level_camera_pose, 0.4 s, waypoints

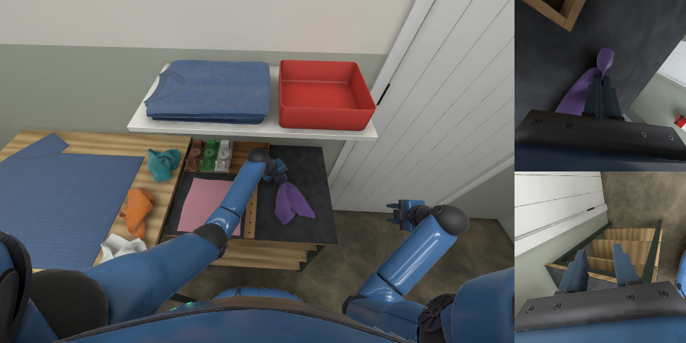R 480 684 307, 3 88 48, -4 48 -88, 38. L 113 750 500, 48 85 20, 79 -52 32, 2. Head 3 54. Camera 794, 0 81 58, 100 0 0
R620671327503588548496548412038 L528688375548585520579448532002 E500500

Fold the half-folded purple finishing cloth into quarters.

L528688375548585520579448532020 E501500
